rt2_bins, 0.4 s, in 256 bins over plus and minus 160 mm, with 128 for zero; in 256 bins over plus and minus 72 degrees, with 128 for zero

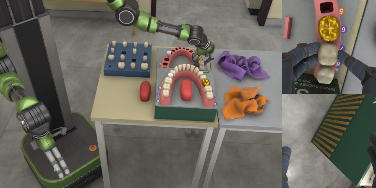R 616 -222 162, 53 0 -85, 85 0 53, 126, tips 0 -75 146, 12 74 147, -12 74 147. L 444 714 65, -20 14 -97, 57 82 1, 26, tips 0 20 145, 12 -22 146, -12 -23 146. Base. Camera 1276 -369 1153, -55 44 -71, 62 79 1

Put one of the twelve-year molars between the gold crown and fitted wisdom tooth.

0 128 128 128 128 128 128 0 128 128 128 128 128 128 128 128 128 127 128 125 128 128 128 233 128 128 128 128 128 128 128 128 128 128 128 128
